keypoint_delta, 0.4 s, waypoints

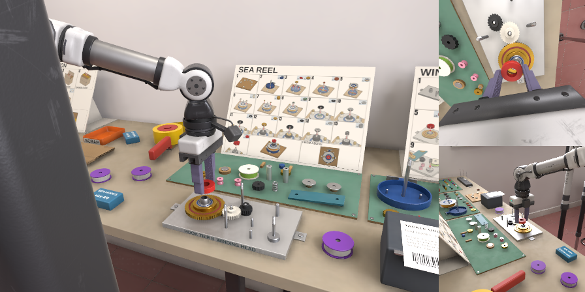R -50 339 613, 0 100 1, -43 1 -90, 43. Base. Camera 411, -2 38 92, 100 5 0

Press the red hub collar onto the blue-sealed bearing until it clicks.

R496510491496500489504500507 B499500500
